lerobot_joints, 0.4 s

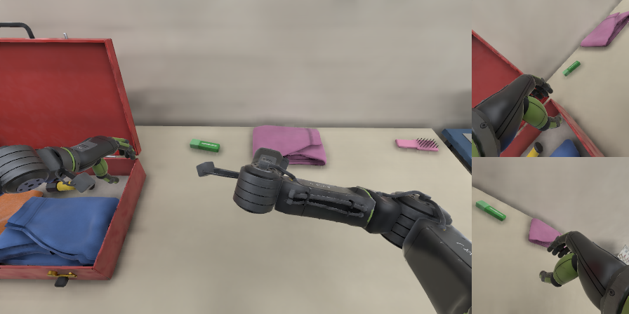R joints 54 21 -73 121 7 -115 87, 452 -61 149, 23 -7 -97, 92 -31 24, 47, tips 15 16 124, 21 78 126, 4 77 125, -13 78 121, -27 80 109. L joints 60 81 -75 120 51 -32 36, 477 296 156, 24 -9 -97, -90 34 -26, 56, tips 15 -12 124, 21 -82 125, 4 -82 125, -12 -83 121, -28 -85 109. Torso joints 427. Base. Head 0 48. Camera 101 4 614, 67 0 -74, 0 -100 0
{"right_j1.pos": 53.9, "right_j2.pos": 20.8, "right_j3.pos": -73.1, "right_j4.pos": 121.0, "right_j5.pos": 6.9, "right_j6.pos": -115.2, "right_j7.pos": 87.2, "right_grip.pos": 49, "right_thumb_x.pos": 15.4, "right_thumb_y.pos": 16.0, "right_thumb_z.pos": 124.4, "right_index_x.pos": 20.8, "right_index_y.pos": 77.6, "right_index_z.pos": 125.6, "right_middle_x.pos": 4.0, "right_middle_y.pos": 77.5, "right_middle_z.pos": 125.4, "right_ring_x.pos": -12.9, "right_ring_y.pos": 77.6, "right_ring_z.pos": 121.3, "right_little_x.pos": -27.2, "right_little_y.pos": 80.2, "right_little_z.pos": 109.5, "left_j1.pos": 59.8, "left_j2.pos": 80.6, "left_j3.pos": -74.7, "left_j4.pos": 119.6, "left_j5.pos": 50.5, "left_j6.pos": -32.3, "left_j7.pos": 35.6, "left_grip.pos": 58, "left_thumb_x.pos": 15.0, "left_thumb_y.pos": -11.6, "left_thumb_z.pos": 124.2, "left_index_x.pos": 21.1, "left_index_y.pos": -82.3, "left_index_z.pos": 125.2, "left_middle_x.pos": 4.4, "left_middle_y.pos": -82.2, "left_middle_z.pos": 125.2, "left_ring_x.pos": -12.4, "left_ring_y.pos": -83.0, "left_ring_z.pos": 121.2, "left_little_x.pos": -27.8, "left_little_y.pos": -84.8, "left_little_z.pos": 108.9, "t1.pos": 427.0, "forward.pos": 0.0, "left.pos": 0.0, "turn_left.pos": 0.0, "pan.pos": 0.1, "tilt.pos": 47.9}

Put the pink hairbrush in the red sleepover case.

{"right_j1.pos": 54.0, "right_j2.pos": 20.7, "right_j3.pos": -73.2, "right_j4.pos": 120.8, "right_j5.pos": 6.8, "right_j6.pos": -115.3, "right_j7.pos": 87.2, "right_grip.pos": 48, "right_thumb_x.pos": 15.3, "right_thumb_y.pos": 16.1, "right_thumb_z.pos": 124.4, "right_index_x.pos": 20.8, "right_index_y.pos": 78.2, "right_index_z.pos": 125.6, "right_middle_x.pos": 4.1, "right_middle_y.pos": 78.1, "right_middle_z.pos": 125.4, "right_ring_x.pos": -12.9, "right_ring_y.pos": 78.4, "right_ring_z.pos": 121.3, "right_little_x.pos": -27.3, "right_little_y.pos": 80.3, "right_little_z.pos": 109.5, "left_j1.pos": 59.8, "left_j2.pos": 80.7, "left_j3.pos": -74.7, "left_j4.pos": 119.5, "left_j5.pos": 50.7, "left_j6.pos": -32.1, "left_j7.pos": 35.5, "left_grip.pos": 58, "left_thumb_x.pos": 15.1, "left_thumb_y.pos": -11.3, "left_thumb_z.pos": 124.2, "left_index_x.pos": 21.0, "left_index_y.pos": -82.6, "left_index_z.pos": 125.2, "left_middle_x.pos": 4.4, "left_middle_y.pos": -82.0, "left_middle_z.pos": 125.2, "left_ring_x.pos": -12.5, "left_ring_y.pos": -82.8, "left_ring_z.pos": 121.2, "left_little_x.pos": -27.4, "left_little_y.pos": -84.7, "left_little_z.pos": 109.2, "t1.pos": 427.0, "forward.pos": -0.1, "left.pos": -126.8, "turn_left.pos": 0.0, "pan.pos": 0.1, "tilt.pos": 47.9}
